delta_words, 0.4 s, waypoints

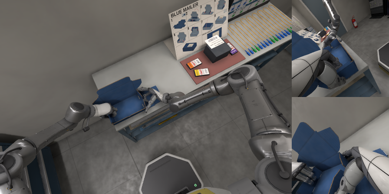R -97 873 320, -88 26 -39, -38 10 92, 104, tips 7 -28 125, 26 126 129, 6 126 133, -11 34 91. L -271 872 226, 0 100 0, -90 0 -43, 14, tips 16 -33 134, 24 -64 134, 7 -63 133, -11 -47 59. Base. Camera 1786, -6 93 36, 100 7 0

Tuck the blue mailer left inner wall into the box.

R down 2 away 1 tipaway 0t500501501i500499501m500500500r501501500 L right 4 up 1 near 1 ccw 1 open 14t499504500i501490502m499489502r500504508 B500500500
